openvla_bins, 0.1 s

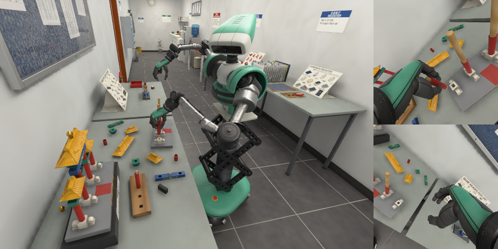R -182 -330 1282, -3 87 50, -95 12 -28, 41, tips 15 19 124, 24 75 125, 6 75 125, -10 40 66, -21 39 59. L -160 11 1022, -5 86 50, 100 9 -4, 11, tips 15 -33 124, 24 -59 126, 6 -59 125, -11 -43 56, -22 -42 51. Base. Camera 672, 3 -87 -50

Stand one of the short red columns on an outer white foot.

128 128 128 128 128 128 109 128 128 128 128 128 128 128 128 128 128 128 128 128 128 128 127 132 134 128 127 129 0 128 128 128 128 128 128 128 128 128 128 128 128 128 128 128 128 128 128
